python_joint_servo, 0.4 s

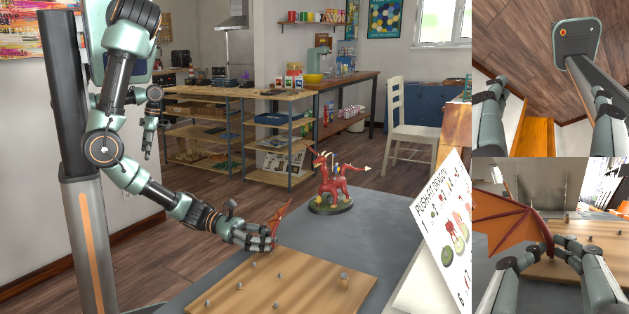R joints -27 4 76 -109 -57 -136, 314 -450 832, 61 -78 -11, -78 -62 4, 7, tips 0 -13 145, 12 11 147, -12 12 146. L joints -44 9 141 9 -110 89, 133 249 916, -23 -1 -97, -15 -99 5, 126, tips 0 75 145, 12 -74 147, -12 -74 147. Torso joints 837. Base. Camera -85 -1225 1323, 36 89 -29, 92 -38 -3
right.servo_j([-0.467, 0.067, 1.319, -1.899, -0.993, -2.382])
right.gripper.move(0.007)
right.move_thumb(0.000, -0.013, 0.145)
right.move_index(0.012, 0.011, 0.147)
right.move_middle(-0.012, 0.012, 0.146)
left.servo_j([-0.762, 0.153, 2.458, 0.154, -1.919, 1.548])
left.gripper.move(0.126)
left.move_thumb(0.000, 0.075, 0.145)
left.move_index(0.012, -0.074, 0.147)
left.move_middle(-0.012, -0.074, 0.147)
torso.move(0.837)
base.move(0.000, 0.000, 0.000)

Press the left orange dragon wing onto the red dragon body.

right.servo_j([-0.470, 0.071, 1.317, -1.893, -0.989, -2.380])
right.gripper.move(0.000)
right.move_thumb(0.000, 0.006, 0.137)
right.move_index(0.012, -0.004, 0.140)
right.move_middle(-0.012, -0.004, 0.139)
left.servo_j([-0.762, 0.150, 2.459, 0.151, -1.921, 1.545])
